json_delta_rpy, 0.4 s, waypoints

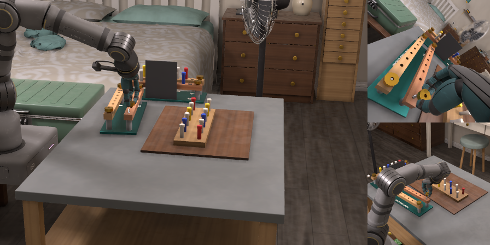R 436 91 100, -1 0 -100, 10 99 0, 19, tips 12 22 104, 18 54 105, 3 54 105. Base. Camera 834 -1588 662, -13 93 -34, 99 15 2

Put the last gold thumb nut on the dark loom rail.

{"arm": {"position": {"x": -5.9, "y": 2.5, "z": -3.2}, "rotation": {"roll": 0.0, "pitch": -0.1, "yaw": 1.8}, "grip": 0.06, "thumb": {"thumb_x": 1.0, "thumb_y": 7.0, "thumb_z": -1.0}, "index": {"index_x": -0.7, "index_y": -5.8, "index_z": -1.5}, "middle": {"middle_x": 1.0, "middle_y": -2.0, "middle_z": 0.0}}, "base": {"forward": -0.1, "left": 0.0, "turn_left": 0.0}}
